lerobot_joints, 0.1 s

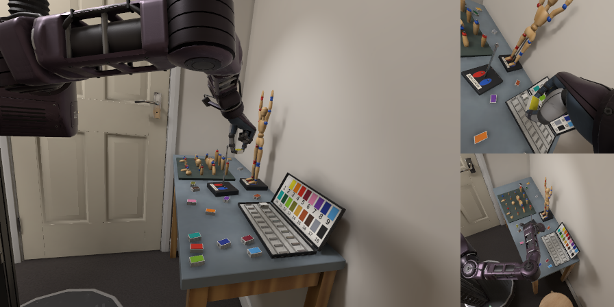R joints 107 47 -110 110 65 -59 64, 539 -133 215, 0 0 -100, 99 15 0, 15, tips 13 20 104, 13 58 105, 6 37 53, -8 36 48, -18 35 43. Torso joints 587. Base. Camera 177 -667 345, 52 83 -22, 86 -50 12
{"j1.pos": 107.3, "j2.pos": 46.7, "j3.pos": -110.0, "j4.pos": 110.1, "j5.pos": 65.3, "j6.pos": -59.1, "j7.pos": 64.1, "grip.pos": 19, "thumb_x.pos": 12.8, "thumb_y.pos": 19.6, "thumb_z.pos": 104.4, "index_x.pos": 12.6, "index_y.pos": 57.9, "index_z.pos": 105.3, "middle_x.pos": 5.5, "middle_y.pos": 37.4, "middle_z.pos": 53.1, "ring_x.pos": -8.3, "ring_y.pos": 35.8, "ring_z.pos": 47.5, "little_x.pos": -18.4, "little_y.pos": 35.2, "little_z.pos": 42.9, "t1.pos": 587.3, "forward.pos": 0.0, "left.pos": 0.0, "turn_left.pos": 0.0}

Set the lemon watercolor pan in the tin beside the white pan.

{"j1.pos": 100.7, "j2.pos": 43.1, "j3.pos": -110.9, "j4.pos": 102.5, "j5.pos": 58.8, "j6.pos": -58.3, "j7.pos": 71.3, "grip.pos": 1, "thumb_x.pos": 13.0, "thumb_y.pos": 31.1, "thumb_z.pos": 102.2, "index_x.pos": 14.2, "index_y.pos": 45.9, "index_z.pos": 102.4, "middle_x.pos": 5.5, "middle_y.pos": 37.5, "middle_z.pos": 53.0, "ring_x.pos": -8.4, "ring_y.pos": 35.1, "ring_z.pos": 48.2, "little_x.pos": -18.2, "little_y.pos": 35.3, "little_z.pos": 43.0, "t1.pos": 587.3, "forward.pos": 0.0, "left.pos": 0.0, "turn_left.pos": 0.0}
